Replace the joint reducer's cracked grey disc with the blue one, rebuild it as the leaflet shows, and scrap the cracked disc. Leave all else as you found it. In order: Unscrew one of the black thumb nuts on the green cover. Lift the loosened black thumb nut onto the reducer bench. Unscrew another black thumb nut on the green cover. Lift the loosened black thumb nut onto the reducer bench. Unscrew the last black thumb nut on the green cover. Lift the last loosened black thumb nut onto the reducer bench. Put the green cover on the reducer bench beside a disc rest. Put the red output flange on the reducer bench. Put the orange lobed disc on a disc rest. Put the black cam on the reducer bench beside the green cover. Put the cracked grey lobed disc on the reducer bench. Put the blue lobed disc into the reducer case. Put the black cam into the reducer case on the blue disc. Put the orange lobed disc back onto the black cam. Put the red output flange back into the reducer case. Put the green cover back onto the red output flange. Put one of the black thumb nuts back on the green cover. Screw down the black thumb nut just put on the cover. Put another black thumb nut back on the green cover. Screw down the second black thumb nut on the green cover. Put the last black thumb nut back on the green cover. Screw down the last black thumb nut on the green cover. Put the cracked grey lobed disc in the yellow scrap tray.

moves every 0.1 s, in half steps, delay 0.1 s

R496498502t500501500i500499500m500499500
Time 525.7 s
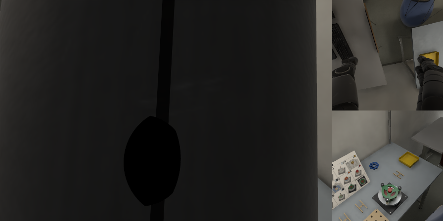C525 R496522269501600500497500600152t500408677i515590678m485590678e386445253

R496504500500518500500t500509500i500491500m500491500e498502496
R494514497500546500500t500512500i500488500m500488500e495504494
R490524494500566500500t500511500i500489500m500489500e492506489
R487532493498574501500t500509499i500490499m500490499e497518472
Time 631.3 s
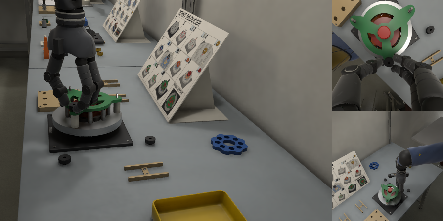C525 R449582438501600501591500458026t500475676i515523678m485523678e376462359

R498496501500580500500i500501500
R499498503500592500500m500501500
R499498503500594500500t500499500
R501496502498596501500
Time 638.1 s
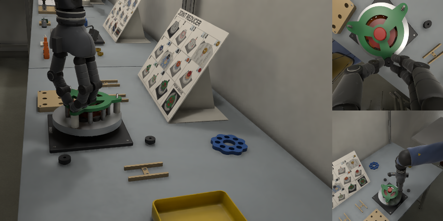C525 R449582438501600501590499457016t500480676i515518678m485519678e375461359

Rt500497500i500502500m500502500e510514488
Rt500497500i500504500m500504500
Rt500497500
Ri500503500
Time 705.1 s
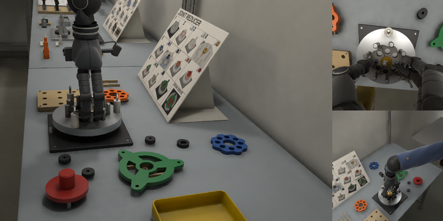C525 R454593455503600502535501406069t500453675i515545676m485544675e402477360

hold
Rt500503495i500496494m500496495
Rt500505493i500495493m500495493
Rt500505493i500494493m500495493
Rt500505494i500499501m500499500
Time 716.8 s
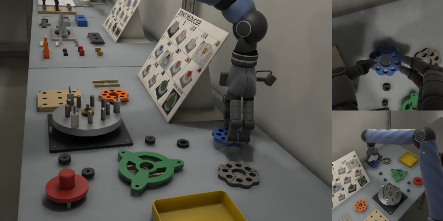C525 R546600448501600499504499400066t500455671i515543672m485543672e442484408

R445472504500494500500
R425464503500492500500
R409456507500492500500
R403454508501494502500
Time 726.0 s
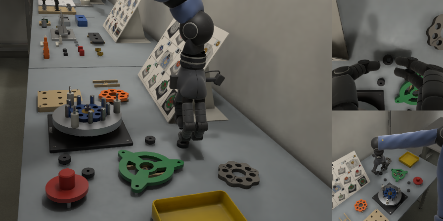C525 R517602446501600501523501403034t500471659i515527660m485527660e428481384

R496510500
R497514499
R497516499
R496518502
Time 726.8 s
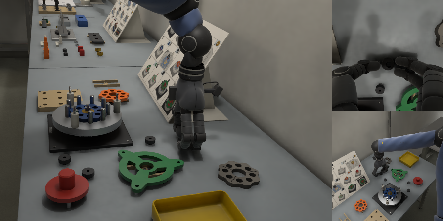C525 R517610446501600501523500403034t500471659i515527660m485527660e431484384

R496502502
hold
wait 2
R497496499t500505500i500495500m500495500
hold
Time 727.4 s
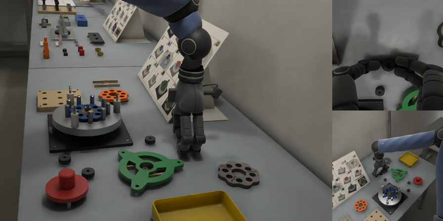C525 R516611446501600501523500403033t500471659i515527660m485527660e431485384

Ri500495500m500495500
Rt500503500i500495500m500495500
Rt500498500i500495500m500495500
Rt500499499i500499499m500500499
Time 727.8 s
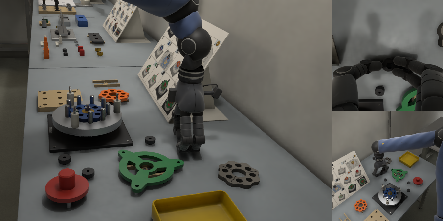C525 R516611446501600501523500403024t500476659i515522660m485522660e431485384

Rt500502498i500499499m500499499
Ri500500499m500500499
Rt500504499i500498500m500498500
Ri500498499
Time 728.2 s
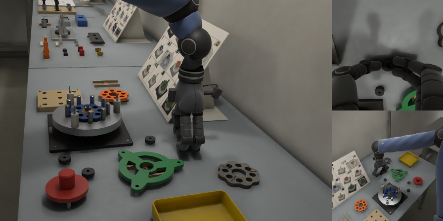C525 R516611446501600501523500403024t500475658i515521660m485521660e431485384

Ri500497499m500497499
Rt500503499
hold
hold
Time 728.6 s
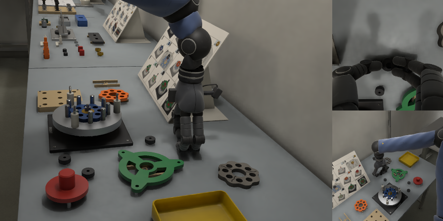C525 R516611446501600501523500403023t500476658i515521660m485521660e431485384

R498494501
R498490501
R498484501
R497482499
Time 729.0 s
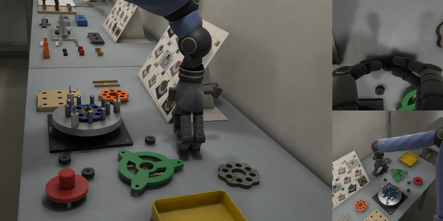C525 R517610446501600501523500403023t500476658i515521660m485521660e430484384

R496478500
R496472502
R498474501
hold
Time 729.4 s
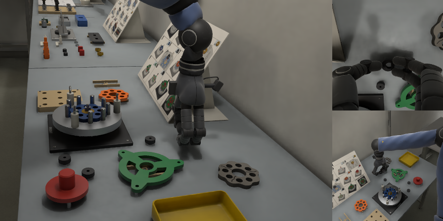C525 R516605446501600501523501403023t500476658i515521660m485521660e429482384

R497494499
hold
hold
R488488502
R476476506500498500500e493498490
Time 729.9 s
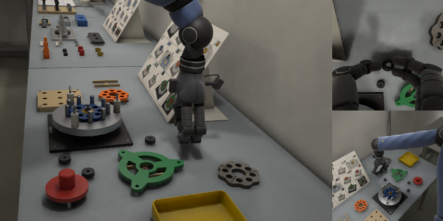C525 R516605446501600501523500403023t500476658i515521660m485521660e428481384

R459456508e481490485
R444442509500496500500e468480483
R432430513e460472480
R426426514498496501500e457470482
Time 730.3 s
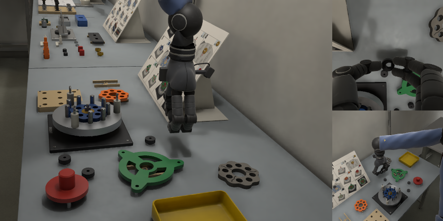C525 R506595447501600501525500403023t500476658i515521660m485521660e420476379

R418432516
R412444517499496503500
R403464517
R397482520501496502500
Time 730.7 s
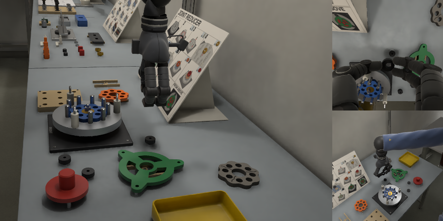C525 R489582451502600500527500404023t500476658i515521660m485521660e409471373

R395492519
R395498519499498503500
R403502517499496503500
R415504515
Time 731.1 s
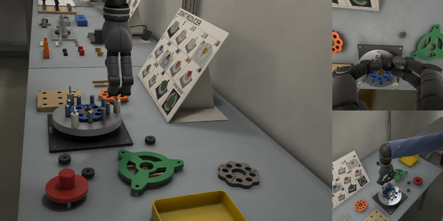C525 R466581455502600500529500404023t500476658i515521660m485521660e402471365

R432512513500498504500
R451518510500498504500
R471516506
R488512502
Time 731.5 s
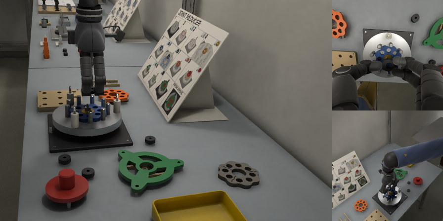C525 R454584457501600500531500405023t500476658i515521660m485521660e401473363

R496508502
R498504501
hold
hold
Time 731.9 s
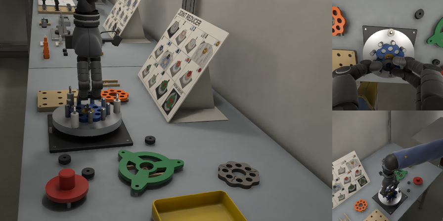C525 R453586457500600500531500405023t500476658i515521660m485521660e402474362

hold
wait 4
R496502502499506498500
R496508502499510498500
R496512502
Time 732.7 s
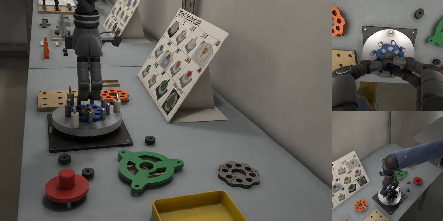C525 R453587457501600500528500404023t500476658i515521660m485521660e402474363

R498514501502502499500
R498514501
R496514500
R496514500
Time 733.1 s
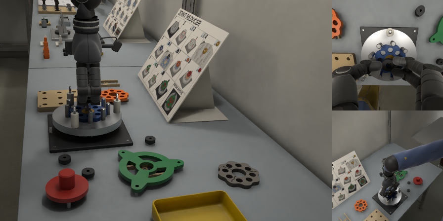C525 R453591457501600501527500404023t500476658i515521660m485521660e404476362

R498512501
R498510501
R497508499
R497508499
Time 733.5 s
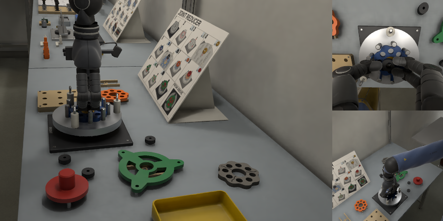C525 R453594457501600501527500404023t500476658i515521660m485521660e405477362

R498508501
R496506502
R496502502
hold
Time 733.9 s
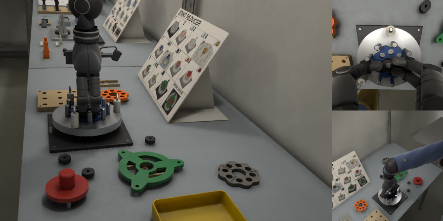C525 R453596457501600501527500404023t500476658i515521660m485521660e406478362

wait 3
Rt500501500i500498499m500498499
Rt500499500i500499500m500499500
R498496501t500498500i500502500m500502500
Rt500497500i500503500m500503500
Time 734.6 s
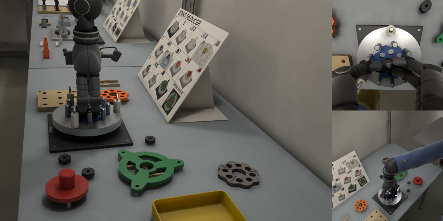C525 R453596457501600501527500404024t500474658i515521660m485521660e406478362

Rt500496500i500505500m500505500
R497496499t500496500
Ri500505500
hold
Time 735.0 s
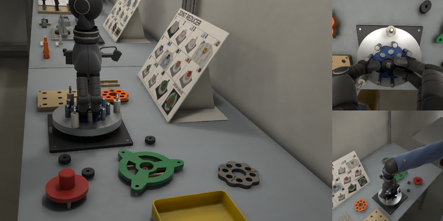C525 R453596458501600501527500404032t500470658i515524660m485525660e406478362

R497496499i500505501m500501500
R497484499m500501500
R496468500
R496442500
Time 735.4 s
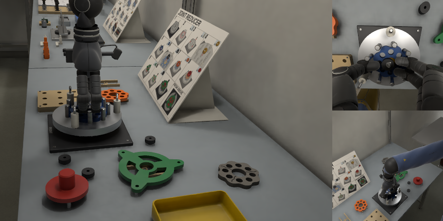C525 R453593457501600501527500404035t500470658i515528660m485526660e404477362

R498422505t500498500i500503500m500504500
R503424532498504501500t500493503i500510506m500512506
R511442564498508501500t500489511i500516516m500518516
R516468591498512501500t500487515
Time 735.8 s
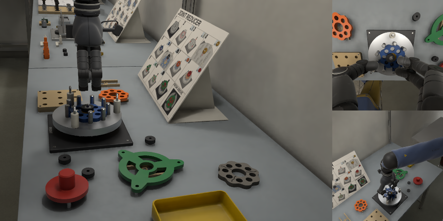C525 R454578464501600500524500403052t500464662i515538668m485537667e401467370

R518488603500514500500
R518498608500516500500
R517502606502516499500t500498502e552488588
R515514603502516499500t500500499e557500583
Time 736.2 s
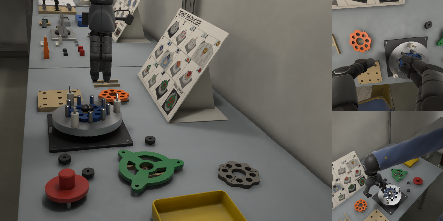C525 R459577487501600498513498401069t500454675i515545676m485545676e411459392

R514530596502518499500t500499500
R513546586502516499500
R512552570502514499500
R508548550504514498500e556538534
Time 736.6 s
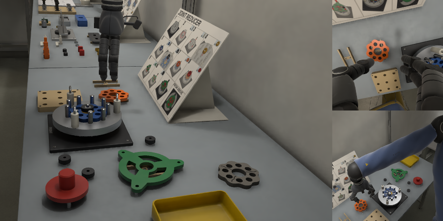C525 R462586506500600497500497400070t500453675i515545676m485545676e422460411

R502540535504512498500e559552510
R500530518504508498500e548550497
R499518507e534538491
R497508504e526530489
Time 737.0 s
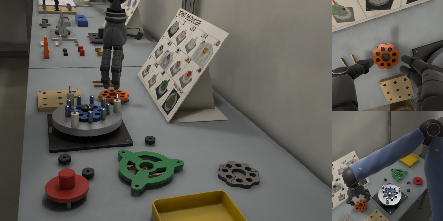C525 R463593511501600499494499400070t500453675i515545676m485545676e431469413

R498504501500500500500e520526492
Re514518493
hold
R496498500
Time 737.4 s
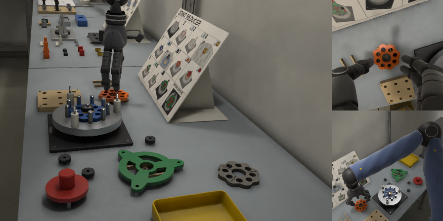C525 R463594512501600499494499400070t500453675i515545676m485545676e434472412

hold
hold
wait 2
R496504500e511516494
R494510501e520526492
